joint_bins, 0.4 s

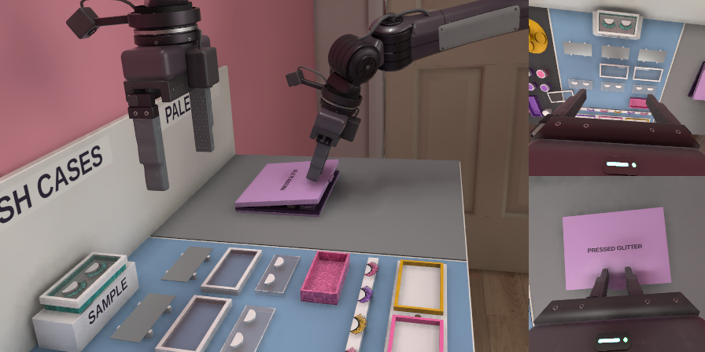R joints -15 23 -14 104 -23 -62 45, 418 -214 46, 34 0 -94, 0 -100 0, 29. L joints 93 43 -112 100 -70 -1 146, 469 201 208, 0 0 -100, 0 -100 0, 110. Torso joints 886. Base. Camera 212 715 391, 29 -89 -35, -96 -29 -7

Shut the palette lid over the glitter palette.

131 131 120 117 138 137 125 68 128 127 128 127 128 128 128 255 128 128 128 128
